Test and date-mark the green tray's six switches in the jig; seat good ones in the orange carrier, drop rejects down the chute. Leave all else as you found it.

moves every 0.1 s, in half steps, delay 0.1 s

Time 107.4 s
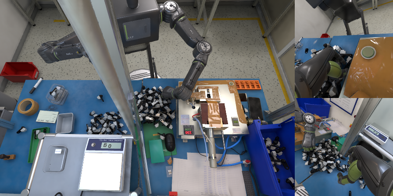C566 R459694361528595511538500407040t515509617i515585618m506544575r490540566l478540559e366674397 L531748364508600495571491430006t515468625i516438626m506457575r490460566l479461560e576693411

L502498505486504502500
L503498508470508501500
L504498511463508502500
L504500511465508503500
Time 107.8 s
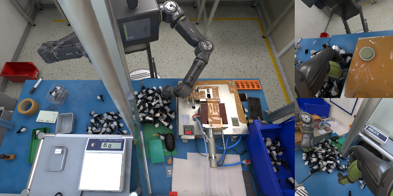C566 R459694361528595512538500407040t515509617i515585618m506544575r490540566l478540559e366674397 L531748364507599484569484429006t515468625i516438626m506457574r490460566l479461560e580693415

L505504509470506501500
L502506505479504501500
L501508503490502502500
L501508503
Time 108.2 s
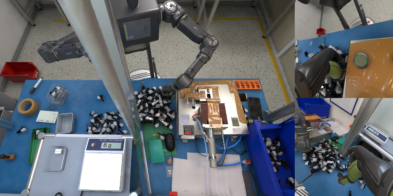C566 R459693361528595511538500407040t515509617i515585618m506544575r490540566l478540559e366674397 L532749364504593463566470431006t515468625i516438626m506457574r490460566l479461560e588694422

hold
hold
hold
Lt500494499i501504500
hold
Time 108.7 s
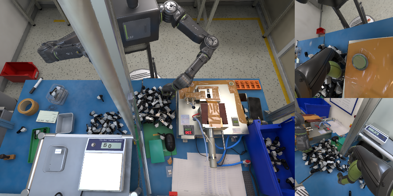C566 R459694361528595511538500407040t515509617i515585618m506544575r490540566l478540559e366674397 L532750364503592462566469432005t515468625i516440625m506457574r490460566l479461560e588695422

Lt500494500i501505500
Lt500496500i500505500
Lt500501500i500505500
Lt500497499i500503499r500500499
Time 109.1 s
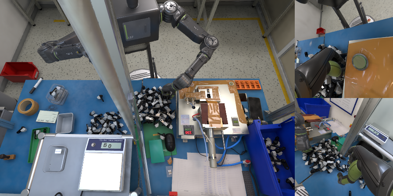C566 R459694361528595511538500407040t515509617i515585618m506544575r490540566l478540559e366674397 L532750364503592462566469432000t515463625i516444626m506457574r490460566l479461560e588695422

L502502501t500492497i501506497m500500497r500500497l500500498
Lt501491497l501500497
Lt500491498i501507498m500500497r500500497
Lt501492498m500500497r500500497l501499497
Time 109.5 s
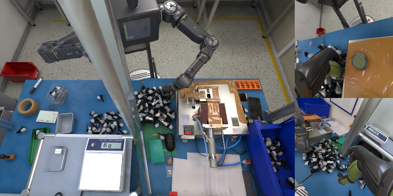C566 R459694361528595511538500407040t515509617i515585618m506544575r490540566l478540559e366674397 L532750364503592462566469432000t515462624i516444625m506457572r490460564l479461558e588695422

Li501508498m500500497r500500497
Lm500500497r500500497l500500498
L501496503m500500497r500500497l500500498
L501488503
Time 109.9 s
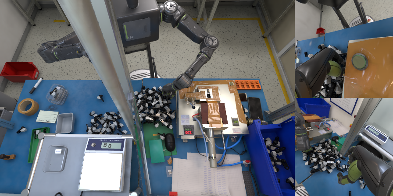C566 R459694361528595511538500408040t515509617i515585618m506544575r490540566l478540559e366674397 L532750364503592462566469432000t515462624i516445626m506456569r490460561l479460555e588695422

L501478503t501493498i501506498m500500497r500499498l500499498
L501470503t501495499i501504499m500499499r500498499l500499499
L501464503r500498500l500500501
L501456503i501505498m500500502r500499501e502476496
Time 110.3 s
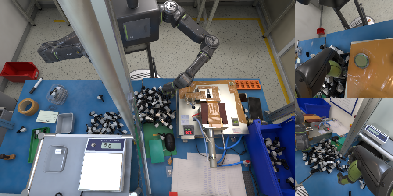C566 R459694361528595512538500407040t515509617i515585618m506544575r490540566l478540559e366674397 L532746364503592462566469432000t515462624i516444626m506456566r490459558l478459553e588693422

L499448502t501496499r500500502e501468494
L499440502e499468493
L501438503e498476495
L501440503e498474495
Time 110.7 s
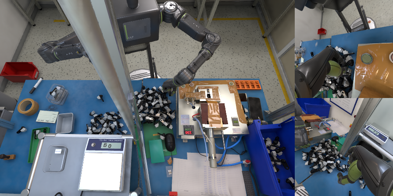C566 R459694361528595511538500407040t515509617i515585618m506544575r490540566l478540559e366674397 L532736364503592462566469432000t515462625i516444626m506456568r490459560l478460554e589687422

L501452503e496480494
L501464503e497488496
L499476502e497490496
hold
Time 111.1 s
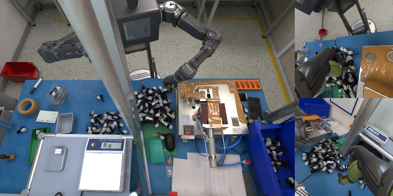C566 R459693361528595511538500408040t515509617i515585618m506544575r490540566l478540559e366674397 L532725364503592462566469432000t515462625i516444626m506456568r490459560l478460554e589683421

hold
L501498503
hold
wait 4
L499490502503492499500
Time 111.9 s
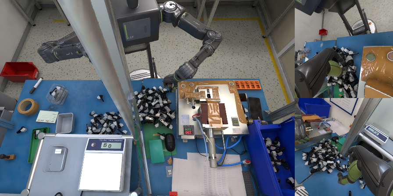C566 R459694361528595511538500407040t515509617i515585618m506544575r490540566l478540559e366674397 L532724364503592462566469432000t515462625i516444626m506456568r490459560l478460554e589682421

L496480503505484498500
L496472503510476498500
L495466502512470499500
L495464502512468499500
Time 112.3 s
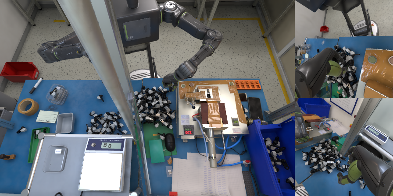C566 R459694361528595511538500407040t515509617i515585618m506544575r490540566l478540559e366674397 L531721364509594467573471438000t515462625i516444626m506456568r490459560l478460554e588680420

L495466502512466497500
L494466504514466498500
L494468504514466498500
L496472503514466498500
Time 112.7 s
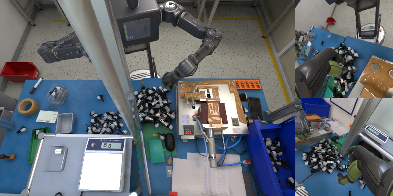C566 R459694361528595511538500407040t515509617i515585618m506544575r490540566l478540559e366674397 L530714365517596480586475456000t515462625i516444626m506456568r490459560l478460554e586676418

L495474502513466500500e492478494
L495476502513466500500
L496478503512466497500
L496482503514466498500
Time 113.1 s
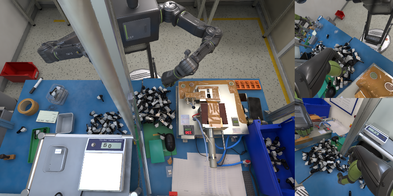C566 R459693361528595511538500407040t515509617i515585618m506544575r490540566l478540559e366674397 L529708365522598495595478477000t515462625i516444626m506456568r490459560l478460554e584672417

L496482503514466498500
L495484502514466498500
L495486502514466498500
L496488503514468498500
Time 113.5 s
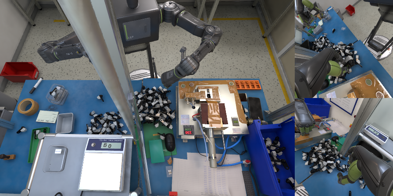C566 R459694361528595511538500407040t515509617i515585618m506544575r490540566l478540559e366674397 L528705366523597512597477500000t515462625i516444626m506456568r490459560l478460554e583670416

L496488503514468498500
L496486503514466498500e497486501
L496488503514466498500
L498488504513466500500
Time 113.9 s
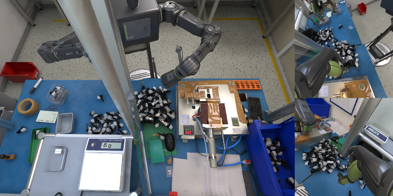C566 R459694361528595511538500407040t515509617i515585618m506544575r490540566l478540559e366674397 L527702367520594528594474522000t515462625i516444626m506456568r490459560l478460554e582668415

L496490503513466500500
L498490504514466498500
L498490504514468498500t502495499i500505499l501500501
L498492504516468499500
